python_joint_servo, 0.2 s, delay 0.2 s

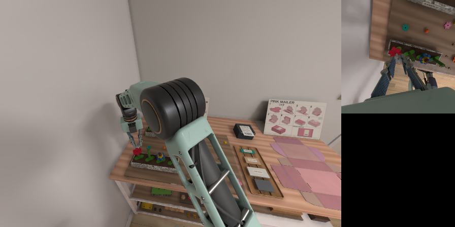R joints -54 37 -3 80 2 63 16, 384 445 201, 0 -1 -100, 56 -83 0, 22. Torso joints 387. Base. Camera 5 156 720, 79 19 -58, 24 -97 0
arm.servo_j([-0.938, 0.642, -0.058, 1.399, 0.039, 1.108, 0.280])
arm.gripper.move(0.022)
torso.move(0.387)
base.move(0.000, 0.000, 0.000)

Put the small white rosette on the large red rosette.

arm.servo_j([-0.967, 0.683, -0.080, 1.409, 0.062, 1.051, 0.280])
arm.gripper.move(0.019)
